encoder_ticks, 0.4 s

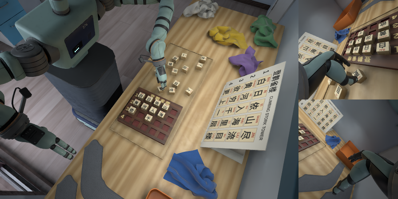R joints 105 125 -71 120 126 -82 47, 418 -424 1084, 0 0 -100, 100 -1 0, 81, tips 13 -10 103, 18 89 104, 3 90 105. L joints 92 56 -87 114 68 -56 71, 519 57 831, 1 0 -100, -78 62 -1, 22, tips 12 -15 104, 13 -63 105, 5 -36 62. Torso joints 166. Base. Camera 711 -408 1580, -24 42 -87, 88 48 -1
3246,3472,1242,3419,3479,1119,2588,81,13,-10,103,18,89,104,3,90,105,3100,2685,1063,3342,2824,1406,2851,22,12,-15,104,13,-63,105,5,-36,62,166,0,0,2048

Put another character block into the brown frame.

3245,3472,1243,3419,3478,1118,2589,81,13,-10,103,18,89,104,3,90,105,3095,2699,1060,3340,2837,1429,2810,22,13,-15,104,13,-63,105,5,-36,61,166,0,0,2048
